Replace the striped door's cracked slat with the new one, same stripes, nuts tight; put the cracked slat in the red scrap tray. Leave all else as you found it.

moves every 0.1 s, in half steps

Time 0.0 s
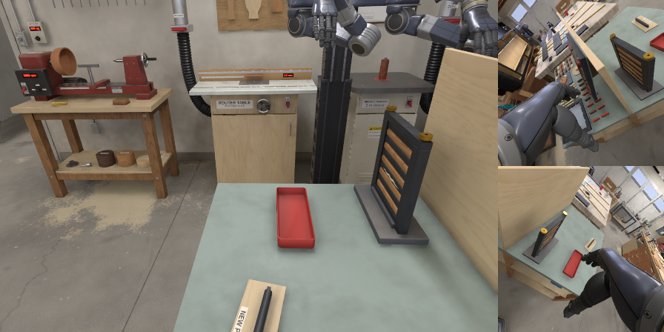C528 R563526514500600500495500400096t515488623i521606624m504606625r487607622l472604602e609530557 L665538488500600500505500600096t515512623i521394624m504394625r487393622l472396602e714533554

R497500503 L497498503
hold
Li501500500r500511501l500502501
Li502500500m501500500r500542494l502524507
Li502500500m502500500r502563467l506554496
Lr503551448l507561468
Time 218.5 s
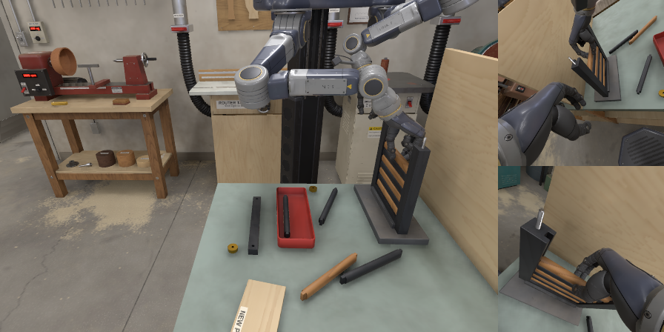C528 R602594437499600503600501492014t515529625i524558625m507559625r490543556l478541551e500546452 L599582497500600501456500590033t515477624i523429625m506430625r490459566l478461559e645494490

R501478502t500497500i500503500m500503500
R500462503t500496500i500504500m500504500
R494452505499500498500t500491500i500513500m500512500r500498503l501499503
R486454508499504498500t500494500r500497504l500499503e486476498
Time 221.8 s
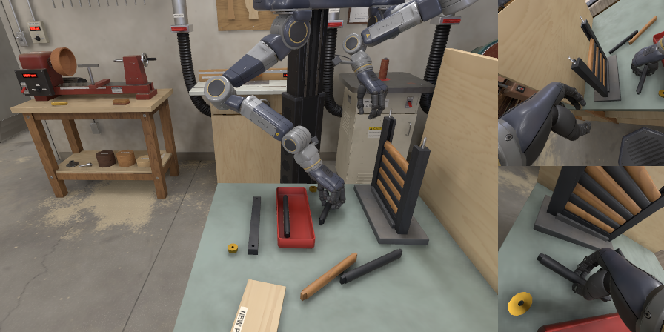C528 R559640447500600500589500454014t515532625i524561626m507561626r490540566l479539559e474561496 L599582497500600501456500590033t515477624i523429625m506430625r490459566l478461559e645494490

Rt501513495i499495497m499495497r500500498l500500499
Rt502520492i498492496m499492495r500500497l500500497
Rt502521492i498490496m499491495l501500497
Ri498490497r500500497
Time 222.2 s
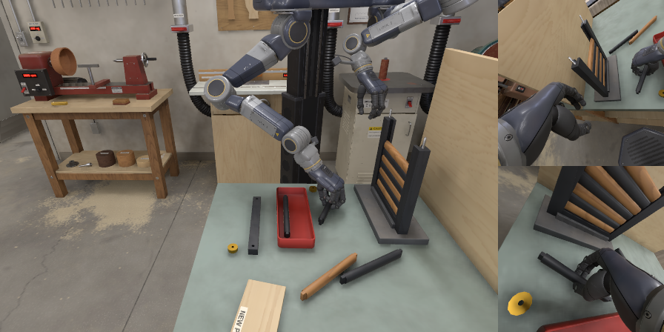C528 R559640446500600500589500453012t515534624i524561625m506561625r490540563l479539557e474561496 L599582497500600501456500590033t515477624i523429625m506430625r490459566l478461559e645494490

Rr500500497l501501498
R501494502t502519493l500500498
R501478502r500500497l500500498
R500458503l500500498
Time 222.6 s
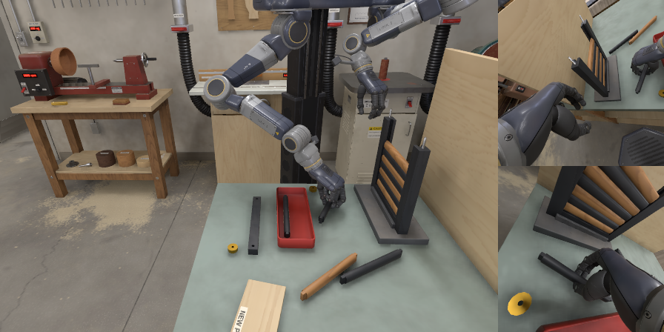C528 R559638446500600500589500453012t515534624i523561625m506561625r490540560l479540554e473560496 L599582497500600501456500590033t515477624i523429625m506430625r490459566l478461559e645494490

R500430503
R503408503r500501498l500501498
R503396503
R501392502
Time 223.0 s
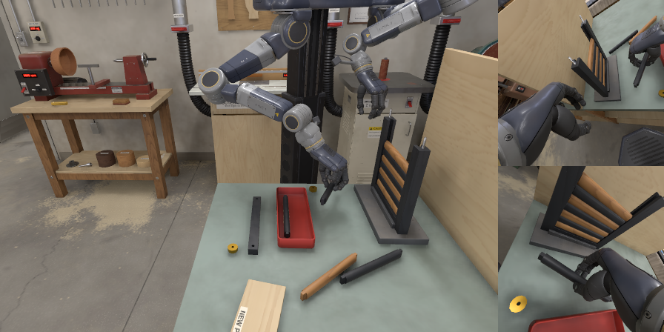C528 R559619446500600500588500453012t515534624i523561625m506561625r490541558l478541552e469554496 L599582497500600501456500590033t515477624i523429625m506430625r490459566l478461559e645494490

R503392503t501519493r500501499l500501499
R503392503
R503392503
R503392503r500501499
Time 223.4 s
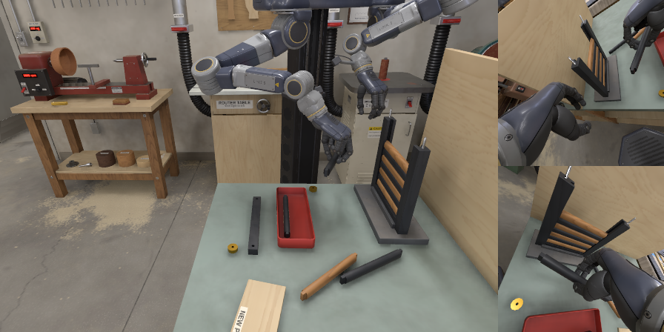C528 R559599446500600500588500453012t515534624i523561625m506561625r490542557l478541551e466545492 L599582497500600501456500590033t515477624i523429625m506430625r490459566l478461559e645494490

R503392503
R506394501
R514394499501496504500e505434442
R527398496502492506500e515424426
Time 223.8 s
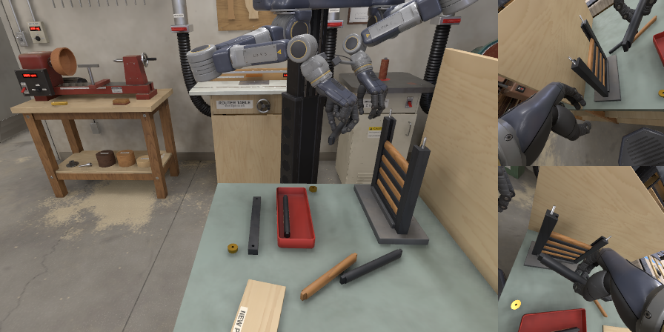C528 R560572446499600500589501454012t515534624i523561625m506561625r490542556l478542551e465533483 L599582497500600501456500590033t515477624i523429625m506430625r490459566l478461559e645494490

R545408492503488510500
R562420488504484512500
R583442485505478516500
R596464482506474521500
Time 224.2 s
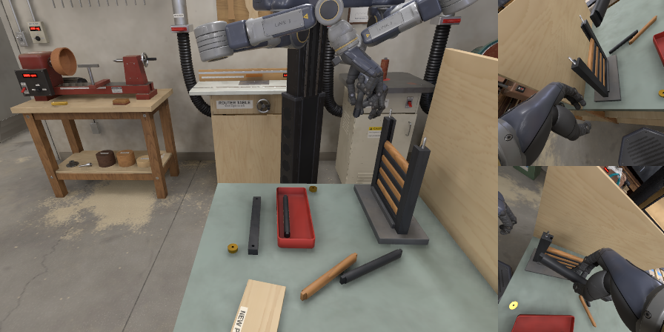C528 R573555443489599503593511466012t515534624i523561625m506561625r490542556l478542551e478517461 L599582497500600501456500590033t515477624i523429625m506430625r490459566l478461559e645494490

R603482481505472522500e627448403
R603496481505472522500e631458423
R590512484505474519500
R574524489504478515500
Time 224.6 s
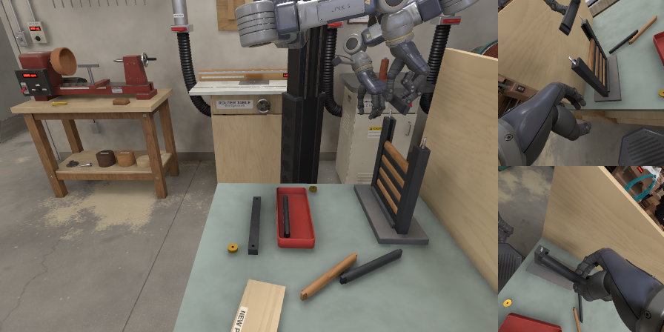C528 R593554438472596504595528487012t515534624i523561625m506561625r490542556l478542551e506508444 L599582497500600501456500590033t515477624i523429625m506430625r490459566l478461559e645494490

R551544493502486512500
R532562495501492507500
R517558499e521524494
R506542501500498500500
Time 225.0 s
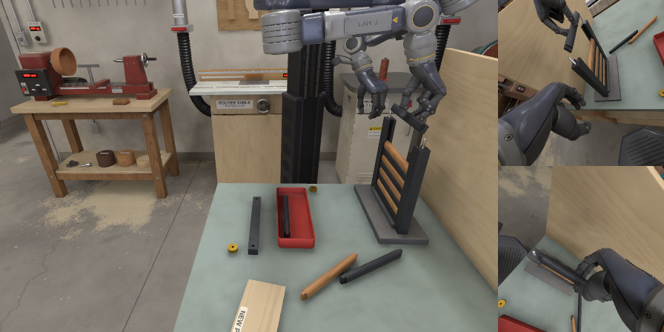C528 R601564437466594503594534494012t515534624i523561625m506561625r490542556l478542551e517513440 L599582497500600501456500590033t515477624i523429625m506430625r490459566l478461559e645494490

R500522503
hold
hold
hold
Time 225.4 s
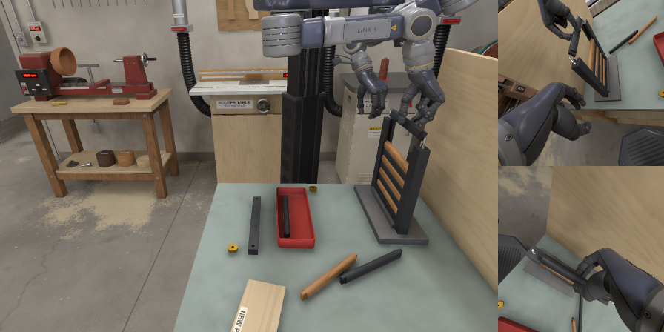C528 R601569437466594503594534495012t515534624i523561625m506561625r490542556l478542551e517514440 L599582497500600501456500590033t515477624i523429625m506430625r490459566l478461559e645494490

R501500502
R501506502502502499500
R501510502
R500508500
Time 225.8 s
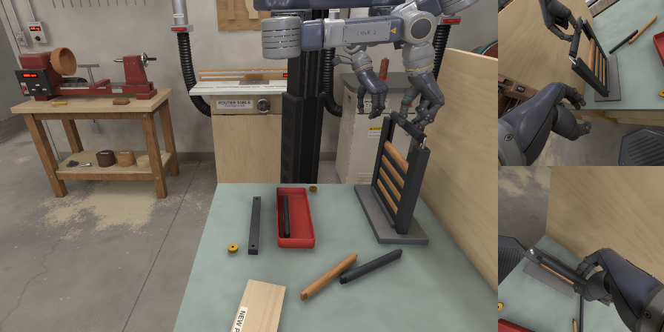C528 R601570436466594504594534494012t515534624i523561625m506561625r490542556l478542551e517515440 L599582497500600501456500590033t515477624i523429625m506430625r490459566l478461559e645494490

R500506503
hold
R499502506
R499502506
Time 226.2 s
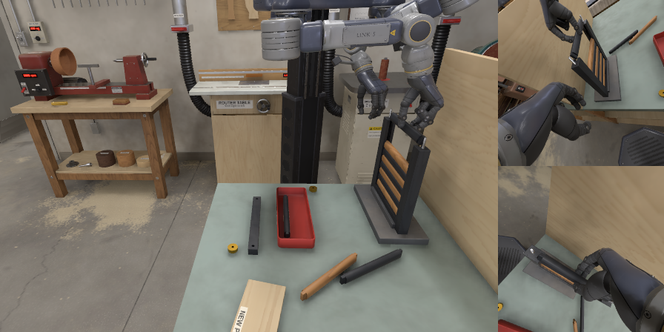C528 R601571437466594504594534494012t515534624i523561625m506561625r490542556l478542551e517516440 L599582497500600501456500590033t515477624i523429625m506430625r490459566l478461559e645494490

R501502507503500500500
R499500506
R499500506503500500500
R499502506503500500500
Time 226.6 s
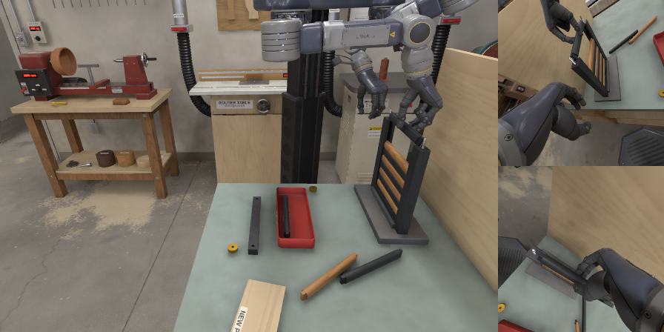C528 R601572437466594506594534495012t515534624i523561625m506561625r490542556l478542551e517517440 L599582497500600501456500590033t515477624i523429625m506430625r490459566l478461559e645494490

R503502503503500500500
R504500502
R506500501502500499500
R506498501499500496500
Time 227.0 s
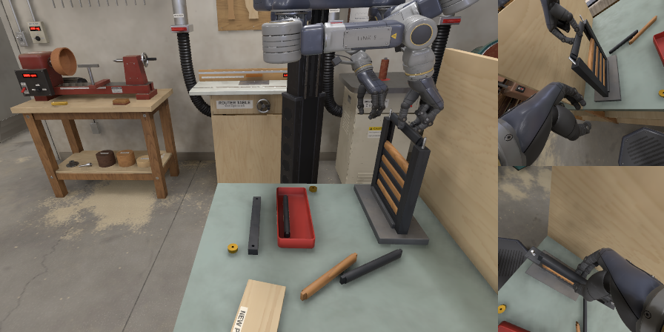C528 R602572437467594507594534496012t515534624i523561625m506561625r490542556l478542551e517517440 L599582497500600501456500590033t515477624i523429625m506430625r490459566l478461559e645494490

R504498502499502493500i499489496m500491497r499501499
R498498501497500484500
R494498502496500475500
R491500502496500473500e445530518
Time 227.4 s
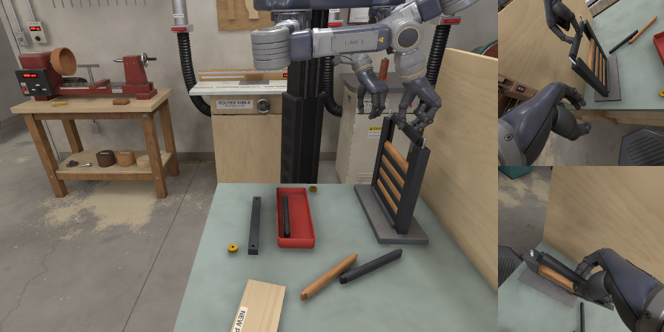C528 R602572437480598505598520494012t515534624i524561625m507561625r490543556l478542551e511521441 L599582497500600501456500590033t515477624i523429625m506430625r490459566l478461559e645494490

R490502500497500471500e446538523
R491504502497500471500e449542526
R491506502498500476500
R495508504499500486500
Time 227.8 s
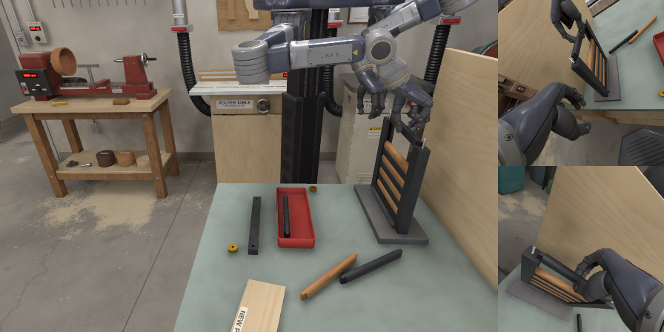C528 R601574437500600504600501494012t515534624i524561625m507561625r490543556l478542551e500529447 L599582497500600501456500590033t515477624i523429625m506430625r490459566l478461559e645494490

R499508506
R501506504
hold
hold
hold
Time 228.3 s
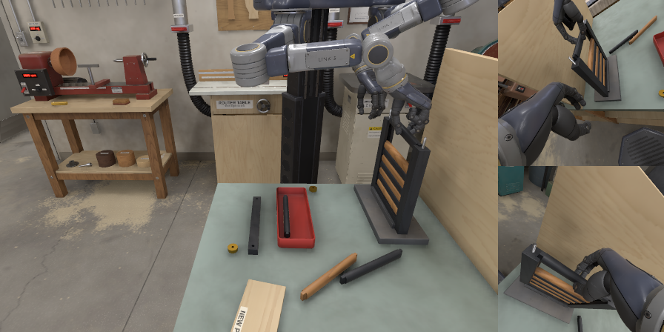C528 R601575437500600504600500494012t515534624i524561625m507561625r490543556l478542551e499531448 L599582497500600501456500590033t515477624i523429625m506430625r490459566l478461559e645494490

R500514503497498500500
R501530504
R501544504496500501500
R500552503e499522506
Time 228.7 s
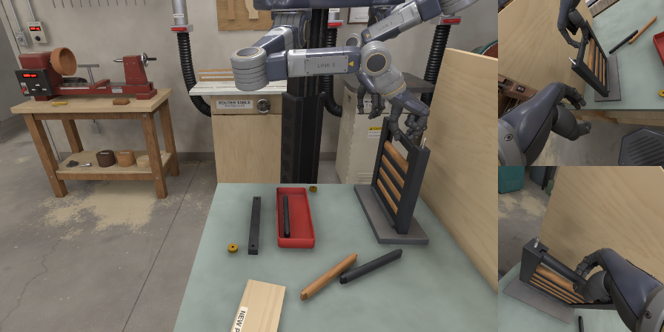C528 R601579437500600502600500495012t515534624i524561625m507561625r490543556l478542551e499534449 L599582497500600501456500590033t515477624i523429625m506430625r490459566l478461559e645494490

R500546503496500501500e499518506
R500532503e501514504
R500516503
hold
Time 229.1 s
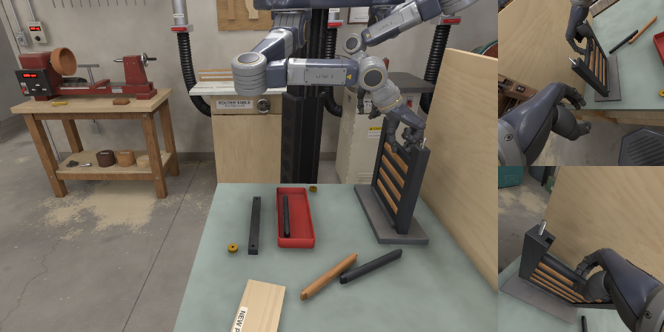C528 R601589437500600500600500494012t515534624i524561625m507561625r490543556l478542551e498537450 L599582497500600501456500590033t515477624i523429625m506430625r490459566l478461559e645494490

hold
R500498503t501514495i498492497m499493497
Rt500505499i499497499m500498499
Rt500499500i500501500m500501500
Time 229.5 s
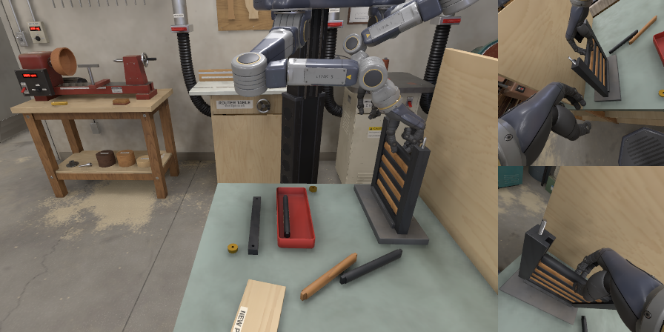C528 R601589437500600500600500494013t515533624i524561625m507561625r490543556l478542551e498537450 L599582497500600501456500590033t515477624i523429625m506430625r490459566l478461559e645494490

R500494503t500498500i501502500m500502500
R500478503t500497500i500503500m500503500
R500460503t500496500i500504500m500504500
R494450505500502500500t500490500i500509500m500509500r500498504l501498502
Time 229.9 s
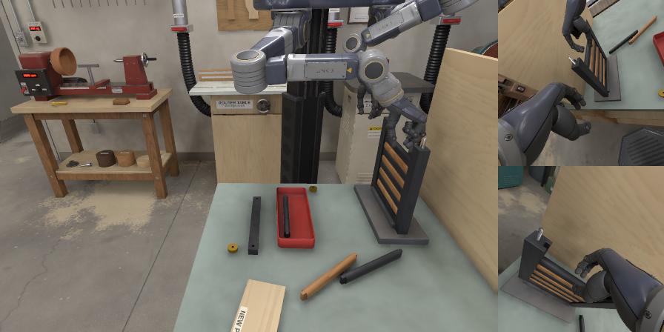C528 R600583437500600500600500494021t515529624i524566625m507566625r490543556l478542551e498536449 L599582497500600501456500590033t515477624i523429625m506430625r490459566l478461559e645494490

R484452505500506500500r500499504l501498505
R463476505500510500500i500505500r500498507l500499504e464486516
R443508505500514500500r500500504l500499503e447498533
R425534496500520500500r500500503l500500502e438516550
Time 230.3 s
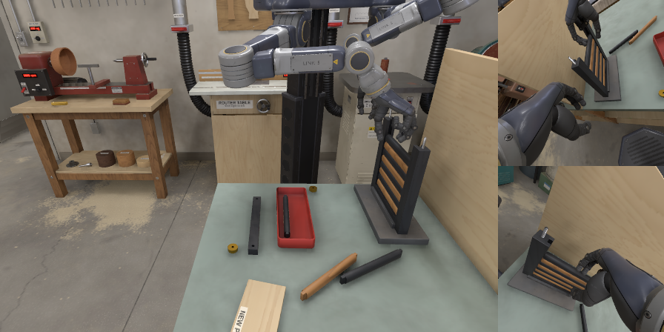C528 R591580437500600500599500485035t515522624i524572625m507572626r490541562l478539556e490533453 L599582497500600501456500590033t515477624i523429625m506430625r490459566l478461559e645494490

R418548481500524500500r500500502e437530561
R425556458500526500500r500500502l501500502e453528553
R437558438500526500500r500500502e472524538
R445556426500526500500r500500502l501500502
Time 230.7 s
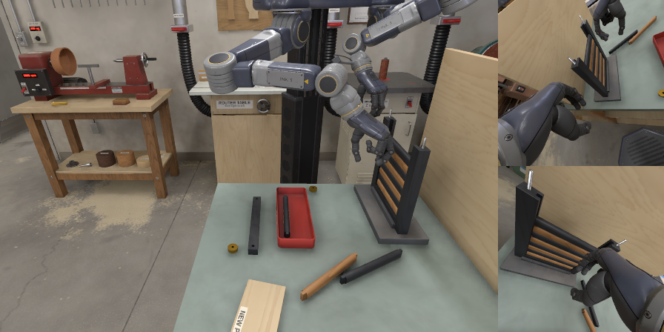C528 R575593426501600500594500466036t515522624i524572625m507572626r490541565l479539558e479539465 L599582497500600501456500590033t515477624i523429625m506430625r490459566l478461559e645494490

R447556422498526501500
R446554423498524501500r500499501l500500501
R445554426500524500500e505520506
R445554426500526500500e508518501
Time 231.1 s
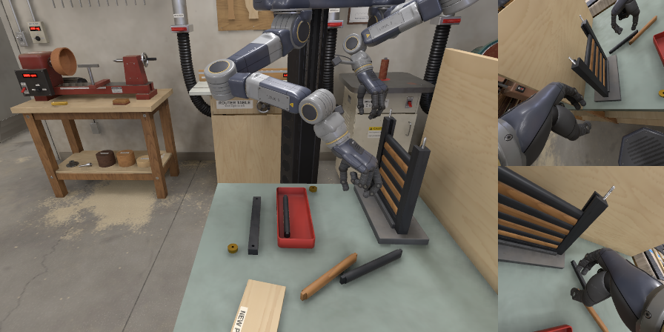C528 R563605409501600501586500449036t515522624i524572625m507572626r490540566l478539559e479544468 L599582497500600501456500590033t515477624i523429625m506430625r490459566l478461559e645494490

R447554425498526501500e513520497
R448554423498524501500e519524495
R450554425498524501500e525524490
R448554426497524500500e527522486
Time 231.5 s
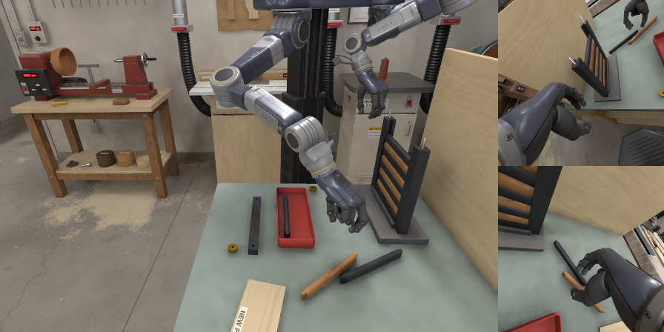C528 R551618392500600501575500434036t515522624i524572625m507572626r490540566l478539559e483549467 L599582497500600501456500590033t515477624i523429625m506430625r490459566l478461559e645494490

R447554425497524500500
R449552428500524500500
R454546434500524500500
R464536449498518501500
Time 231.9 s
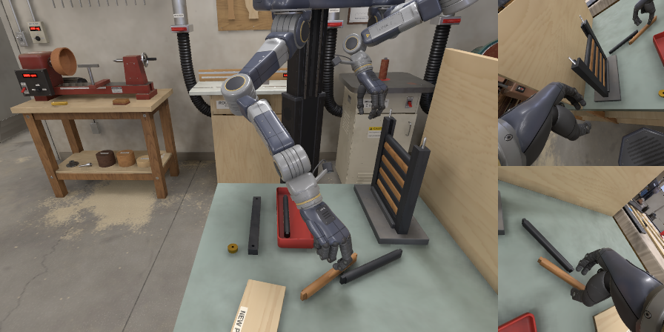C528 R540629376501600501562500422036t515522624i524572625m507572626r490540566l478539559e491554463 L599582497500600501456500590033t515477624i523429625m506430625r490459566l478461559e645494490

R476522468498512501500
R490510485
hold
hold
